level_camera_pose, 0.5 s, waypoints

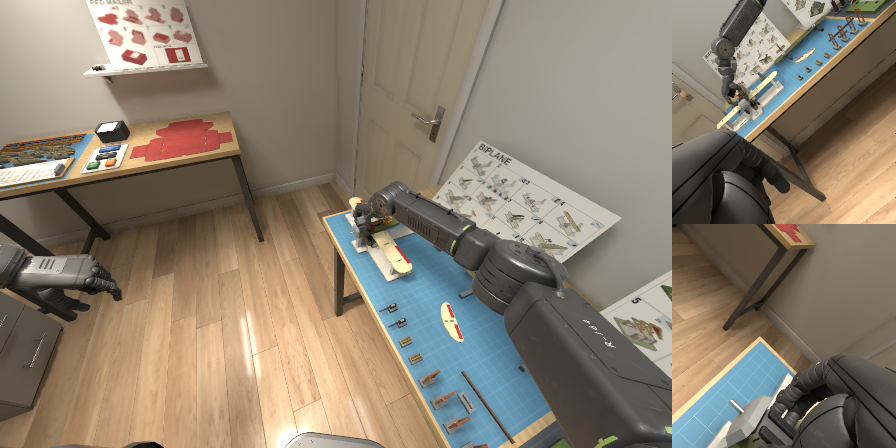R 85 545 537, 1 100 -1, -42 1 91, 18, tips 13 25 105, 20 55 105, 5 55 105, -9 36 47, -18 35 43. L -419 403 209, 0 100 0, -91 0 -41, 22, tips 12 -15 104, 13 -64 105, 5 -37 62, -8 -34 55, -18 -33 50. Base. Head 6 45. Camera 1446, 0 70 71, 100 0 0
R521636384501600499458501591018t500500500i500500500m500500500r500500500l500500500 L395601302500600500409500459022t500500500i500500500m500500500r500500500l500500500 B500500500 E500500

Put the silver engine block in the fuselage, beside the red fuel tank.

R521636384501600499458501591022t500497500i500502500m500503500r501499501 L395601302500600500409500459023l500500499
